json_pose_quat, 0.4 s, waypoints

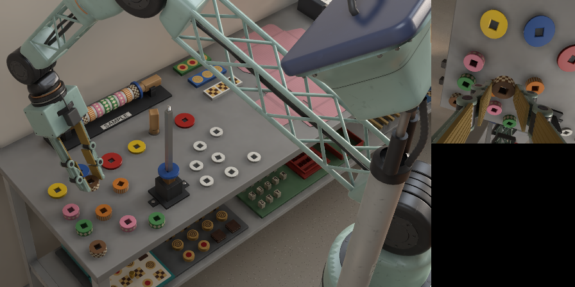R 733 283 89, -41 -11 -91, 26 -97 0, 41. Base. Camera -367 886 1463, 51 -48 -71, -65 -76 4
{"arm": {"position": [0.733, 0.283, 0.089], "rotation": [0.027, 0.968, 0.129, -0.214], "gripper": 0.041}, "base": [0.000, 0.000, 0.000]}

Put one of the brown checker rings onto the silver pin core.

{"arm": {"position": [0.712, 0.245, 0.232], "rotation": [0.029, 0.966, 0.128, -0.223], "gripper": 0.035}}
